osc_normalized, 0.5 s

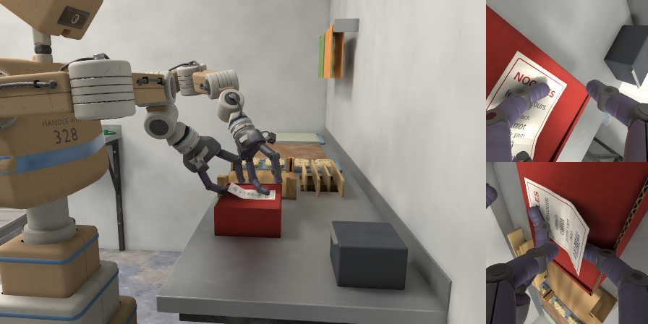R 490 -6 95, 62 38 -69, -74 -1 -67, 20, tips 0 -17 146, 0 20 147. L 578 -15 97, 47 -48 -74, 52 -53 67, 36, tips 0 28 146, 0 -25 146. Base. Camera 604 -933 343, -10 97 -21, 99 10 0

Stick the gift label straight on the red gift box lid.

[-0.007, -0.002, 0.004, 0.000, 0.000, 0.000, 0.71, 0.000, 0.000, 0.000, 0.000, -0.013, -0.004, 0.000, 0.000, 0.000, 0.000, 0.000, 0.000, 0.14, 0.000, 0.000, 0.000, 0.000, -0.008, 0.000, 0.000, 0.000, 0.000]
